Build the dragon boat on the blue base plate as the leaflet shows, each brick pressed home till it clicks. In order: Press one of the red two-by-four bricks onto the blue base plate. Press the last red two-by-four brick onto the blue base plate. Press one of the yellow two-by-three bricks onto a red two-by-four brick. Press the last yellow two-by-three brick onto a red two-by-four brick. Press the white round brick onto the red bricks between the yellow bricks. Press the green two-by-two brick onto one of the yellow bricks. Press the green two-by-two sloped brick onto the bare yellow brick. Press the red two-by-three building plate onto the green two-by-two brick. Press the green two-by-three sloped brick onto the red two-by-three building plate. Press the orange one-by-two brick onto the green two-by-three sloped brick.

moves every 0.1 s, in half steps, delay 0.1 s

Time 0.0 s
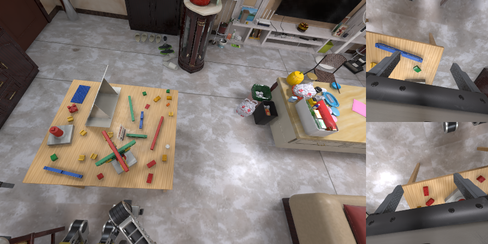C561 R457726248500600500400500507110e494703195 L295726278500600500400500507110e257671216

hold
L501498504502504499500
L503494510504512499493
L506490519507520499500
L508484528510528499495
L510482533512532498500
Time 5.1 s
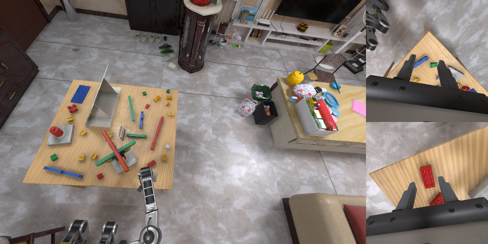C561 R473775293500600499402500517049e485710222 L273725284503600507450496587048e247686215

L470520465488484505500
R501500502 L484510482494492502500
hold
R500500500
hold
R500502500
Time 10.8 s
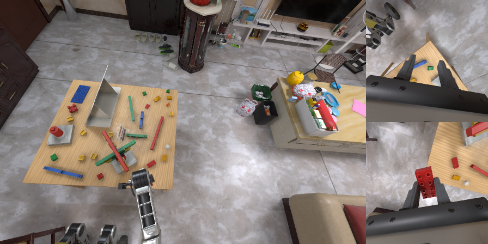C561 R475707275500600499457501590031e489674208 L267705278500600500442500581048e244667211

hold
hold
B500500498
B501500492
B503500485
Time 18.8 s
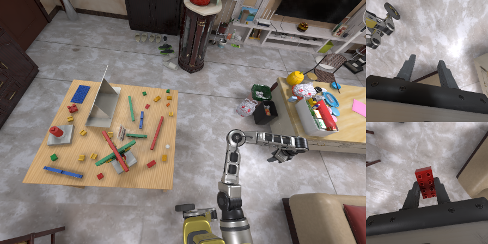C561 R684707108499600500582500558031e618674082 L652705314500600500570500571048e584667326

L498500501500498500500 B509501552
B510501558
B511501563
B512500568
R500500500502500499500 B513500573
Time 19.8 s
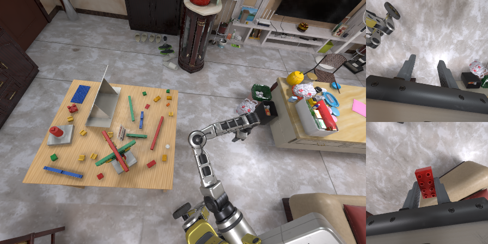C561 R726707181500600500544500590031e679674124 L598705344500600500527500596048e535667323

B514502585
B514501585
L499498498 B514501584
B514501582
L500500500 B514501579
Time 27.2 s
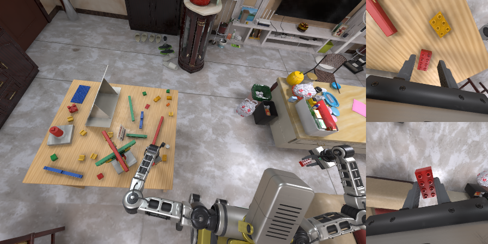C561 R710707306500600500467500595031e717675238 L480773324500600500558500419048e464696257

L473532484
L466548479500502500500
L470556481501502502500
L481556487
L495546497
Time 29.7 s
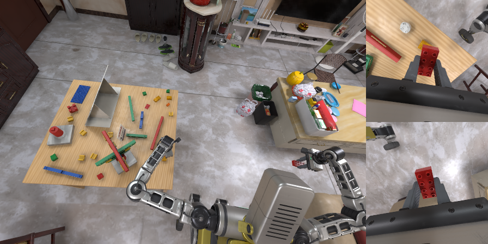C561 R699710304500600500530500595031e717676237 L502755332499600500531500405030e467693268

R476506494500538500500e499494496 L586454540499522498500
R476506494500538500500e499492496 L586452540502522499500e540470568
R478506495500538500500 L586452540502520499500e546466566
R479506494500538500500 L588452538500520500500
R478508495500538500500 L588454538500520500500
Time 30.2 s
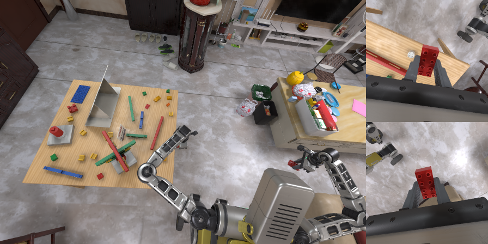C561 R693712302500600500561500579031e717675237 L525743343500600500512500401030e477686286

R478506495500538500500 L586454540500522500500
R476506494500538500500 L583456539502520499500
R479506494500536500500 L581458536502520499500
R483504496500528500500 L564466529500516500500
R487502498500518500500 L544476521500510500500
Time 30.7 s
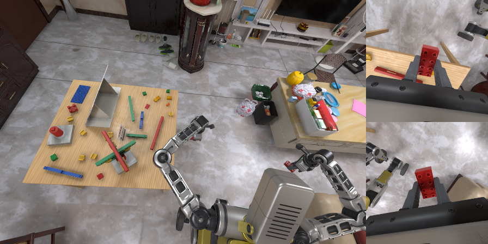C561 R687714301500600500584500554031e717674237 L547731353500600500493500400030e494680302

R493502498500510500500 L522488510e522486510
hold
hold
hold
L500500500500502500500
B502500500
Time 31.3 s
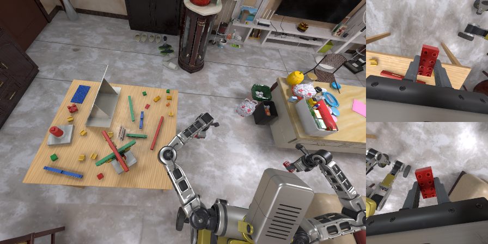C561 R686714301500600500587500549031e717675237 L551729355500600500491500400030e499677305

L500500500500500500500 B506500501
B511500501
B516500502
B520500502
B524500503
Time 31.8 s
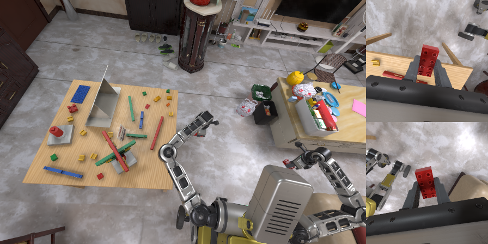C561 R687714305500600500587500549031e717675242 L552729358500600500490500400030e500677309

B528500503
B533500504
B537500504
B541500504
B544500505
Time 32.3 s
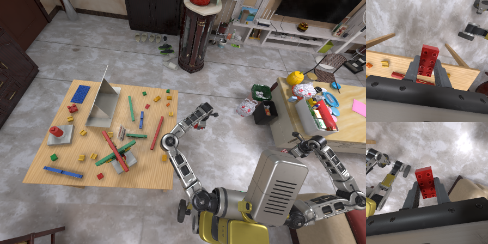C561 R689714322500600500586500550031e720675259 L553729374500600500492500400030e502677323

B548501506
B552501506
B555500506
B558500506
B561500507
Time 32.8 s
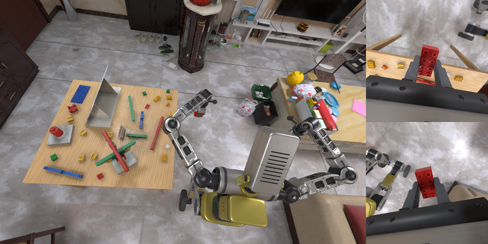C561 R691714350500600500585500552031e724675287 L554729399500600500494500400030e504677347

B563501507
B566501507
B568500508
B570500508
B572500508
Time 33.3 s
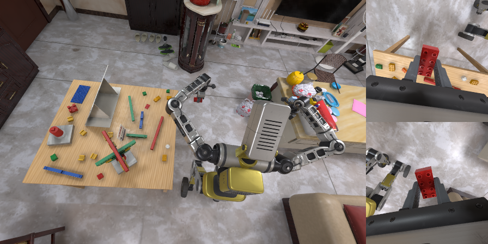C561 R693714386500600500584500554031e728675325 L555729431500600500496500400030e507677378

B574501508
B575501509
B576501509
B576500508
B577500508
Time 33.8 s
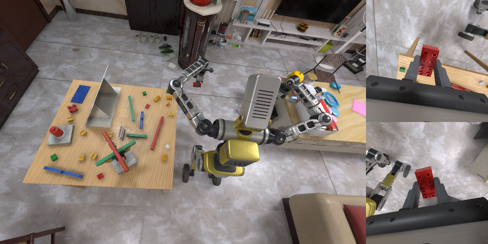C561 R695714428500600500582500557031e731675368 L556729469500600500500500400030e509677415

B577501509
B577501509
B577501509
B576500508
B575500508
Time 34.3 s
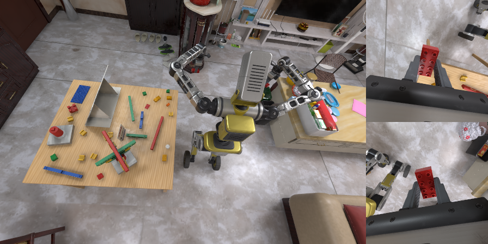C561 R695714472500600500580500559031e733675413 L555729508500600500503500400030e509677452

B574501508
B573501509
B571501508
B569500508
B567500507
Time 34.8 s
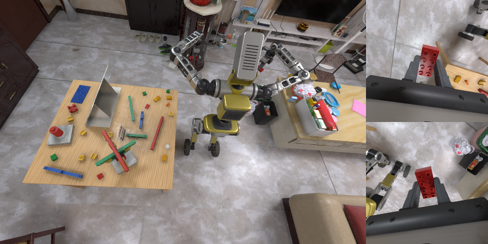C561 R694714514500600500579500562031e734674456 L553729546500600500506500400030e509677489

B564500507
B562501507
B559501507
B556500506
B552500506
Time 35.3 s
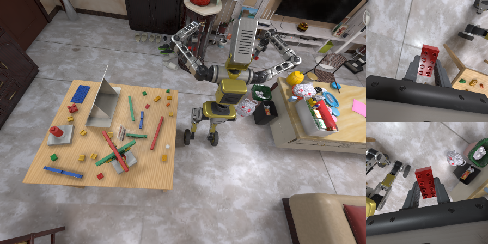C561 R692714550500600500577500564031e734674493 L550729578500600500508500400030e508677520

B549500506
B546500505
B542500505
B538500504
B534500504
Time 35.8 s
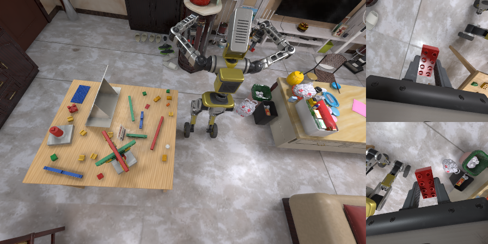C561 R690714578500600500576500565031e733674521 L547729603500600500510500401030e506677543

B530500503
B526501503
B521500502
B517500502
B512500502
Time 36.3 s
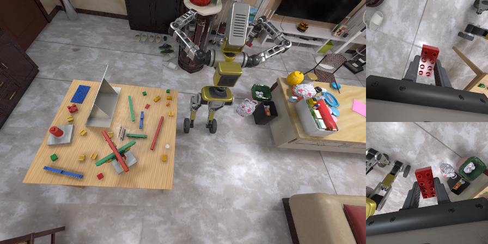C561 R689714594500600500575500566031e732675538 L545729617500600500512500401030e505677558

B508500501
hold
hold
hold
hold
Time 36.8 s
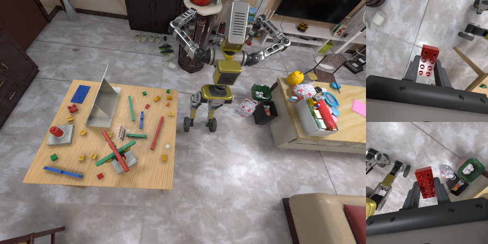C561 R689714598500600500575500567031e732675542 L545729621500600500512500401030e505677561

hold
hold
hold
B502500503
B505500509
B510500517
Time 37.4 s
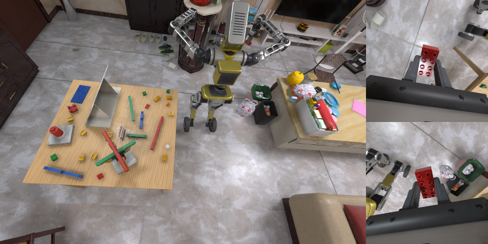C561 R688714598500600500574500567031e732675543 L544729621500600500512500401030e505677561

B514500524
B518501531
R498500501 B522501538
L497500500 B526501545
B530501551
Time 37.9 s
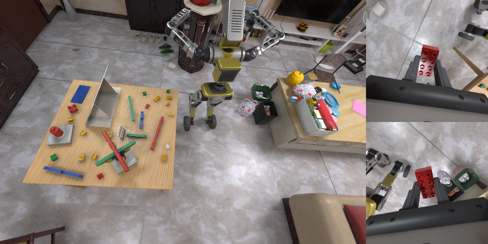C561 R675714615500600500566500575031e726674562 L530729622500600500523500403030e499677558

R498500501 B533502556
B536502562
L499502498 B538502567
B541503571
B544503575
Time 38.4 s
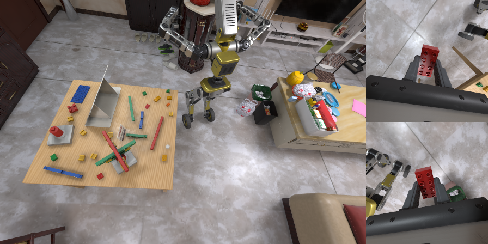C561 R645714645500600500548500588031e707674603 L502729619500600500544500410030e486677550

R498500501 B546503578
B547503581
B548504583
R499500498 L499500498 B549504585
B549504586
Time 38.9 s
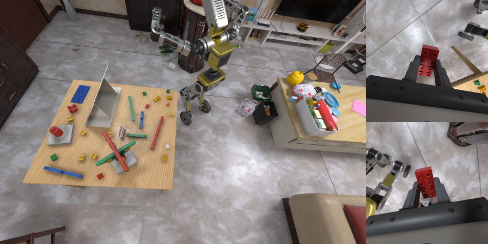C561 R595714673500600500520500598031e668674650 L467729606500600500569500427030e472677535

B550504586
B550504586
B549504585
B548504583
B546504580
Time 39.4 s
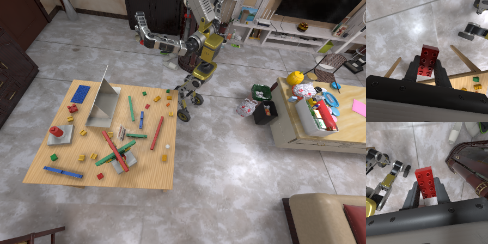C561 R536714685500600500488500599031e612674686 L435729581500600500588500453030e462677515

B545503577
B543503574
B541502570
B538502566
B535502561
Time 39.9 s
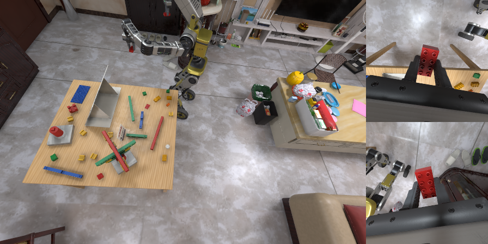C561 R483714680500600500462500592031e555674702 L415729552500600500598500479030e459677496

B531502555
B528501549
L501498502 B525501543
R501500502 L500498503 B521501536
B517501529
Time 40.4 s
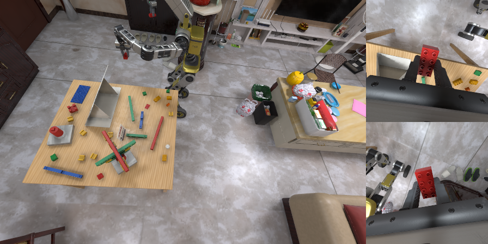C561 R450714668500600500445500584031e514674703 L406729530500600500600500497030e460677482

B513500522
R504500502 L501500502 B509500515
L500500503 B504500508
B504500502
B510500500
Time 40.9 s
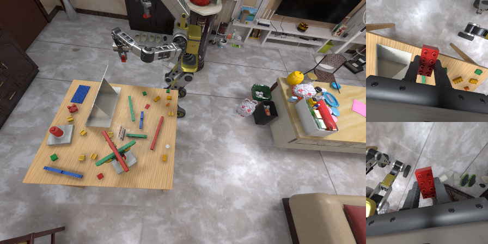C561 R440714663500600500440500580031e499675702 L404729522500600500600500503030e461677478

B521500500
B532500501
B542500500
B551500500
B558500501
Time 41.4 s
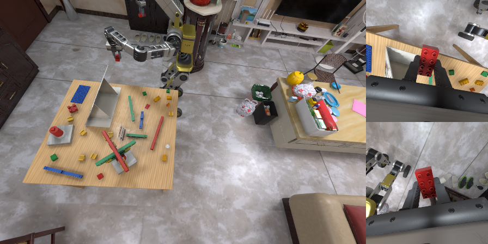C561 R425714664500600500440500580031e486675703 L389729523500600500600500503030e448677478

B563500501
B566500501
B568500500
B568500500
B567500500
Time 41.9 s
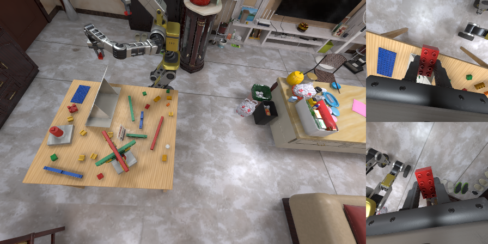C561 R390714666500600500440500580031e452675704 L355729525500600500600500504030e415677480

B564500501
B559500501
B552500501
B545500500
B536500500
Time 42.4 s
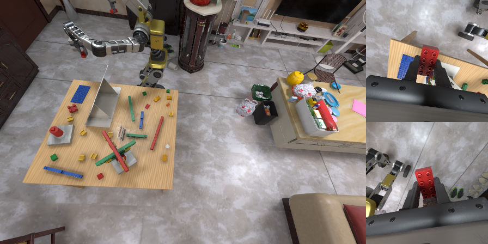C561 R356714667500600500440500580031e415675706 L321729526500600500600500504030e378677482

B526500500
B515500500
hold
hold
B500500500
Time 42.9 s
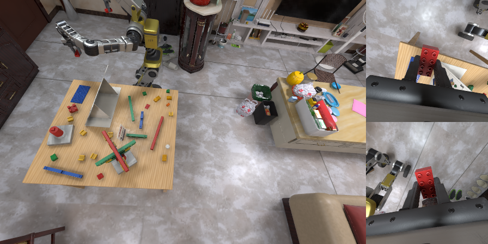C561 R348714668500600500440500580031e407675707 L313729527500600500600500504030e370677482

Le501490502
Le504476505
Le504470507
Le505468509
Le505470509
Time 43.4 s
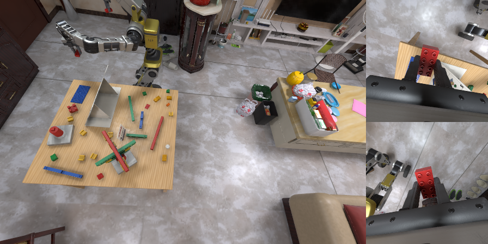C561 R348714668500600500440500580031e407675707 L314729527500600500600500504030e371673483

hold
hold
hold
L498516486
L497532469500502500500
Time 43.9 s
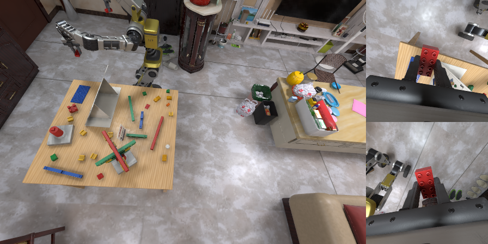C561 R348714668500600500440500580031e407675707 L313729527500600500600500504030e371670484

L496552449500504500500e512520477
L494566434500506500500
L493574427500506500500
L493576424500506500500
L493576424500506500500
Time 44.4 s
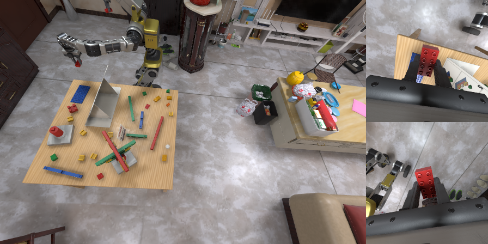C561 R348714668500600500440500580031e407675707 L312745511500600500600500499030e374676478

L492576426500508500500
L492574426498508501500e505534488
L492574426498506501500e503532492
L492576426501506502500e500536494
L493576427501506502500e499534498
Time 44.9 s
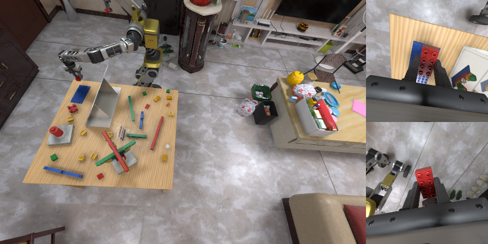C561 R348714668500600500440500580031e407675707 L310765491501600500600499493030e376686474

L495570436e496536501
L495562451498504501500e491538508
L497552471e489530509
L497540490
L499522498
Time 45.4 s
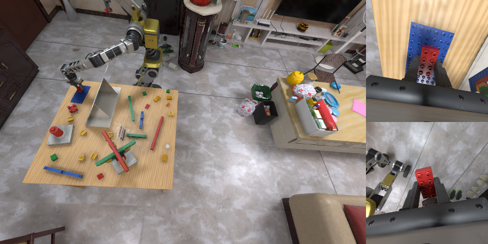C561 R348714668500600500440500580031e407675707 L308782478500600500599500490030e374696475

hold
hold
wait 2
L501506502
L501512502499502498500
L498512501
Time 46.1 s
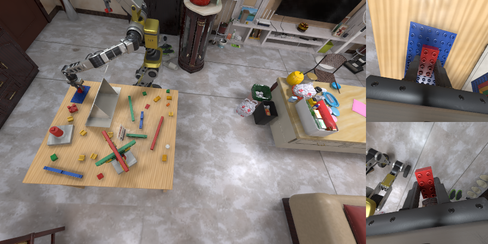C561 R348714668500600500440500580031e407675707 L309784478500600500599500490030e373697476

L498508501
L500504500
hold
L502502499
L503502500
L501502502
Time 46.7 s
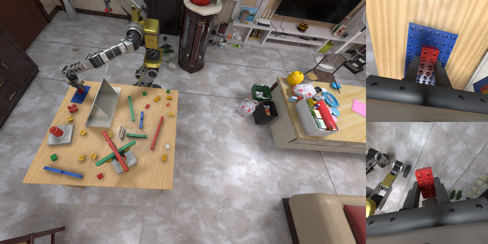C561 R348714668500600500440500580031e407675707 L308786479500600500599500489030e373698476

L498502501
hold
L499504498
L502512499
L502518499
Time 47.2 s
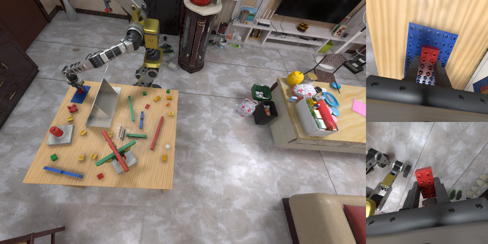C561 R348714668500600500440500580031e407675707 L308786479500600500599500489030e372699477

L502526499
L502532499502500499500
hold
L502524499
L502514499
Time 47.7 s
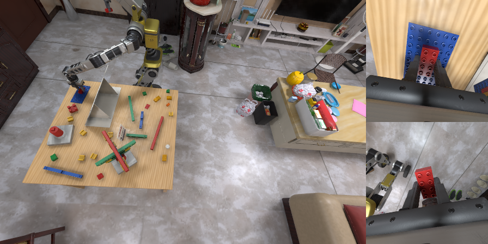C561 R349714668500600500440500580031e407674707 L308787479500600500599500489030e372700477

L502504499
L502502499
hold
hold
hold
L500502500500500500517
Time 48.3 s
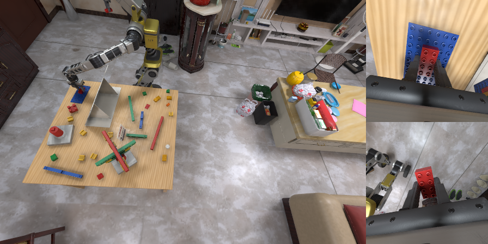C561 R348714668500600500440500580031e407675707 L308787479500600500599500489030e373699476

hold
hold
hold
L500496500
R498498507500508500500 L500480500
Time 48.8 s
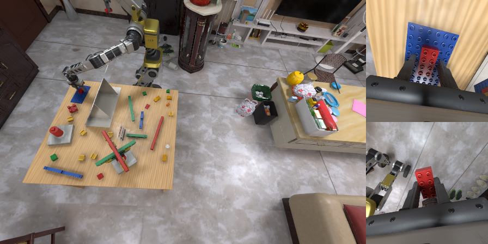C561 R348714668500600500440500580031e407675707 L309787478500600500599500489047e373699476

R497496515500516500500 L500458503
R497492524500526500500 L498434520500506500500
R496490529500534500500 L498418538500512500500e508452494
R494490534500538500500 L499412548500516500500
R493490535500538500500 L499412551502516499500
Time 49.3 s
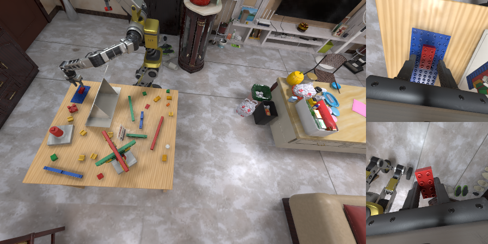C561 R347712672500600500455500589031e408675707 L308774482500600500599500485047e375692474

R493490535500538500500 L500412552502516499500
R494492534502538499500 L499410554500518500500
R494492534500538500500 L500410552499518498500e496460511
R493494532501538502500 L499410554499518498500e493458516
R493494535501538502500 L499412554500518500500e490460519
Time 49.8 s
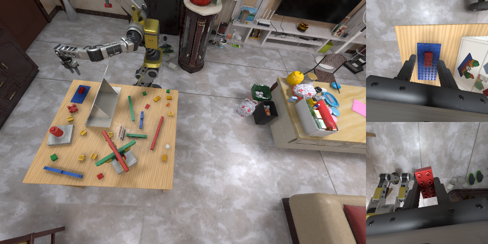C561 R346710682500600500492500600031e410676708 L308748498500600500595500468047e375679476

R493496535500538500500 L499412554502516499500e491464521
R493496535500538500500 L499410554502516499500e491464523
R494498536500538500500 L499410554500518500500e489462528
R494500536500538500500 L500412552500518500500e489462530
R493500535500538500500 L500418550500516500500e489466530
